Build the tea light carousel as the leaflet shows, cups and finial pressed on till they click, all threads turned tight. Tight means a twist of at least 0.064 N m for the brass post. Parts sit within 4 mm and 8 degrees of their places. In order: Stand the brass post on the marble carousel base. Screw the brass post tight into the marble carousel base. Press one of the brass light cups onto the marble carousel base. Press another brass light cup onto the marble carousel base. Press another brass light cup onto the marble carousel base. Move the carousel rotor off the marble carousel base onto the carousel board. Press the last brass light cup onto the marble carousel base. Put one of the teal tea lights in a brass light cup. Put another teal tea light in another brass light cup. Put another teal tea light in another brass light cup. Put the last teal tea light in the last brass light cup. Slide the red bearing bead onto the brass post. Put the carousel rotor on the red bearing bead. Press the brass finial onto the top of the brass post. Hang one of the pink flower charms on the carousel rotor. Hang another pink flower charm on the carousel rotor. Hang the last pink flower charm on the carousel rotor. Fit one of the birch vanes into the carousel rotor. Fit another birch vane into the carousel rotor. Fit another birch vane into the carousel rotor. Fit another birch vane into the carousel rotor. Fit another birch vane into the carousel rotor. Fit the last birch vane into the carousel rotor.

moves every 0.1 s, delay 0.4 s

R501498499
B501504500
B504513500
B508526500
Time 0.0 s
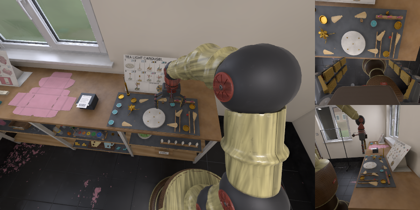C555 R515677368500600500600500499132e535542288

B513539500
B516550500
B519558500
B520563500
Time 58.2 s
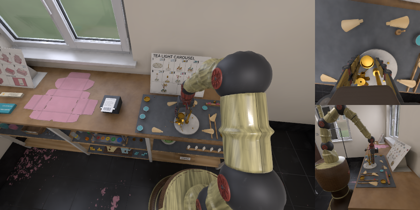C555 R538707371500600500600500506053e542556304

R500491499
hold
hold
R501499499500500500481
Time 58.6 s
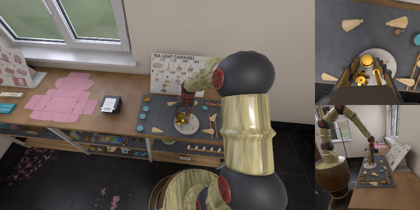C555 R538705371500600501600500507053e542555303

hold
hold
hold
hold
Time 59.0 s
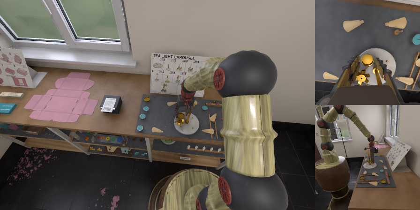C555 R538704371500600501600500507053e542555302

hold
hold
hold
R501500499
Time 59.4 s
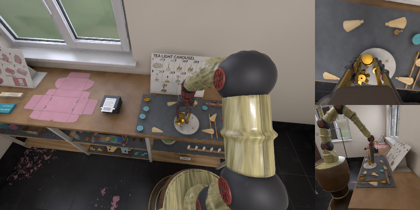C555 R538704371500600501600500506040e542554302

R501504499
R501506499
R501505499
R501506498
R501508498
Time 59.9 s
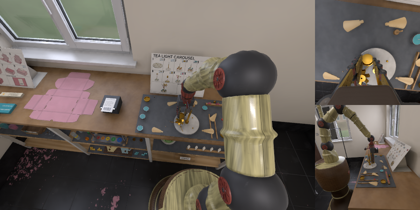C555 R538704371500600501600500507034e542555302

R501509498
hold
R501505499500500500503
R501498499
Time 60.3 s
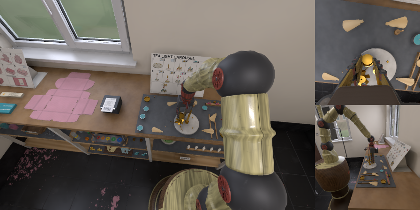C555 R538705372500600501600500507034e542555304

R501495499
R501495499
hold
hold
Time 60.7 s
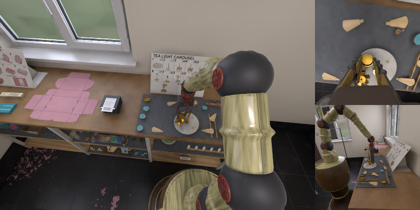C555 R538705372500600500600500507034e542556304

hold
hold
hold
R501498499
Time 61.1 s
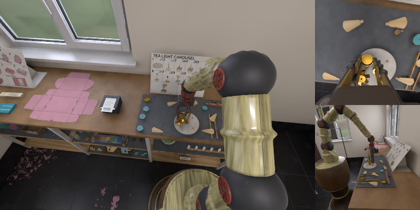C555 R538704371500600501600500507038e542555302

R501497499
R500490501
R498482504499501500500
R497473515
R501469524500502500500
R523474522500504501500
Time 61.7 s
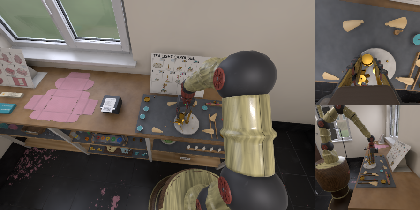C555 R538704371500600501600500507038e542555302

R549481513500506501500
R566487505500507500500
R568487504501507500500
R567492503500507499500
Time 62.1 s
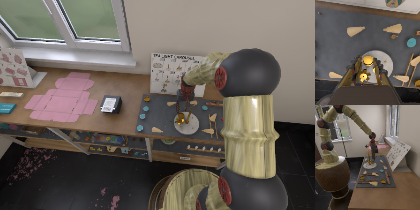C555 R537695376500600500600500505038e542553301

R567496503500507499523
R567503503500507499500
R566507503500507499500
R566513503500507499500
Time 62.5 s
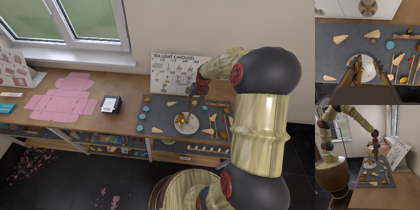C555 R559689380499600500600501496038e551552300

R564516504500507499500
R561518503500507498500
R556518503501507498500
R547515501501505498500
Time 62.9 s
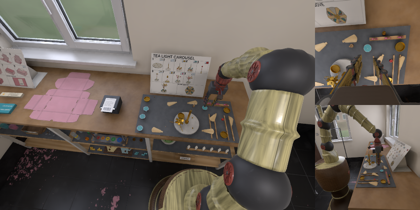C555 R585690382499600500599501486040e562555304

R537512501501504499500
R525507500
R515504500500502499500
R506500500
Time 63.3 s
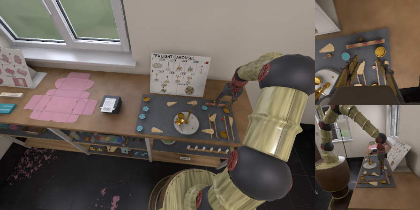C555 R609697384499600500597501477061e574562309

hold
hold
hold
hold
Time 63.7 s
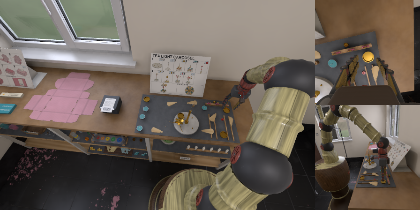C555 R620701385499600500596501473061e581567311

R498499499
hold
hold
R498498499
hold
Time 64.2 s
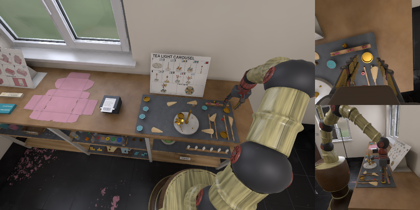C555 R621701385500600500596500472061e581567312

hold
R499505499
R499513498
R499520498
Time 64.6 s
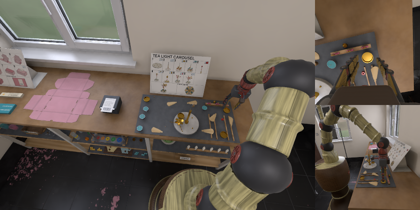C555 R621702385500600500596500472061e581567312

R499521498
R499517498
R499511498
R499503499
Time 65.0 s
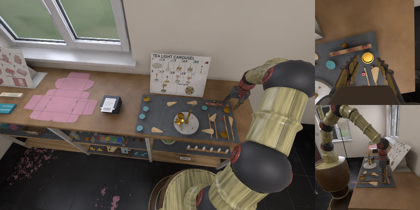C555 R621704385500600500596500472061e581569313

hold
hold
R499498500500500500460
R499498500500500500460
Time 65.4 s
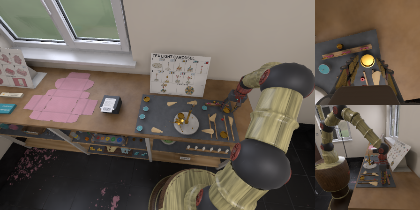C555 R620712384500600500596500472061e583572315

R499498499500500500460
hold
R499498499500500499460
R500498499500500499460
